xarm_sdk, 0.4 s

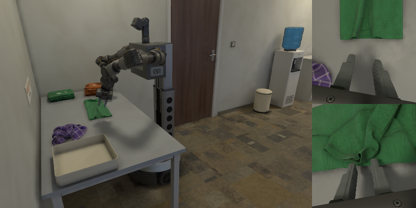R 405 -226 820, 61 14 -78, 5 -99 -14, 24. L 513 186 911, 18 -37 -91, -92 28 -29, 30. Base. Camera 835 1636 1454, -44 -82 -36, -88 48 -2
right.set_servo_cartesian([405.3, -226.0, 820.4, -170.0, -37.8, -3.2])
right.set_gripper_position(185)
left.set_servo_cartesian([513.5, 186.4, 911.2, -162.2, -16.9, -112.2])
left.set_gripper_position(235)
base.move(0.0, 0.0, 0.0)

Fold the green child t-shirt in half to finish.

right.set_servo_cartesian([400.0, -225.9, 836.6, -170.8, -34.1, -2.6])
left.set_servo_cartesian([514.2, 187.6, 910.3, -162.2, -17.0, -112.2])
